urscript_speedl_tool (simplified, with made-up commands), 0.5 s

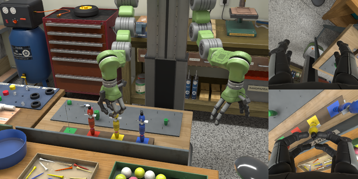R -115 705 1017, 0 100 0, 73 0 -69, 18, tips 19 -17 131, 18 16 131, -18 11 130, -18 -14 131. L 393 709 985, 1 100 0, -95 1 -31, 126, tips 18 74 147, 18 -74 147, -18 -74 147, -18 74 147. Base. Camera 871, -1 50 87, 100 2 0

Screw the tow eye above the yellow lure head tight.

right: speedl(in_tool([0.020, 0.033, 0.000, -0.01, 0.00, -2.20]), a=5)
right: rq_move(220)
right: set_thumb([0.000, 0.002, 0.000])
right: set_index([0.000, -0.002, 0.000])
right: set_middle([0.000, 0.000, 0.000])
right: set_ring([0.000, 0.000, 0.000])
left: speedl(in_tool([0.000, 0.000, 0.000, 0.00, 0.00, 0.00]), a=5)
left: rq_move(0)
left: set_thumb([0.000, 0.000, 0.000])
left: set_index([0.000, 0.000, 0.000])
left: set_middle([0.000, 0.000, 0.000])
left: set_ring([0.000, 0.000, 0.000])
set_base([0.000, 0.000, 0.000])
